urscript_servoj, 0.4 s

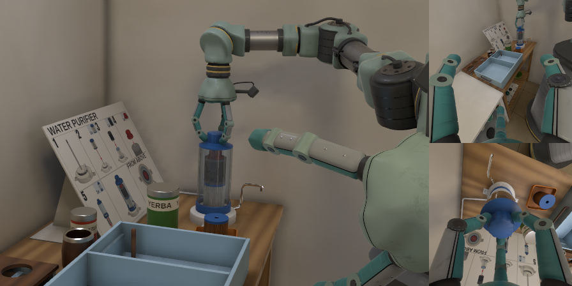R joints 66 121 -72 89 -112 106 82, 117 -715 220, -1 0 -100, 84 55 -1, 39, tips 0 -27 147, 26 14 147, -23 14 146. L joints 57 34 -27 100 -90 95 -138, 468 70 355, -13 -95 -28, -94 3 34, 142, tips 0 82 147, 71 -41 147, -71 -41 147. Torso joints 416. Base. Camera 781 390 498, -50 -84 -22, -86 50 4
servoj([1.1586, 2.1137, -1.2652, 1.5459, -1.9524, 1.8500, 1.4334]) # right
rq_move(184) # right
set_thumb([0.000, -0.027, 0.147]) # right
set_index([0.026, 0.014, 0.147]) # right
set_middle([-0.023, 0.014, 0.146]) # right
servoj([0.9894, 0.5988, -0.4665, 1.7492, -1.5668, 1.6596, -2.4060]) # left
rq_move(0) # left
set_thumb([0.000, 0.082, 0.147]) # left
set_index([0.071, -0.041, 0.147]) # left
set_middle([-0.071, -0.041, 0.147]) # left
set_torso([0.416])
set_base([0.000, 0.000, 0.0000])

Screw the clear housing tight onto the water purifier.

servoj([1.1872, 2.1056, -1.2674, 1.5413, -1.9832, 1.8828, 1.8230]) # right
rq_move(212) # right
set_thumb([0.000, -0.005, 0.138]) # right
set_index([-0.001, -0.001, 0.133]) # right
set_middle([-0.001, 0.000, 0.134]) # right
servoj([0.9896, 0.5989, -0.4668, 1.7475, -1.5665, 1.6603, -2.4076]) # left
set_base([0.000, 0.000, -0.0001])
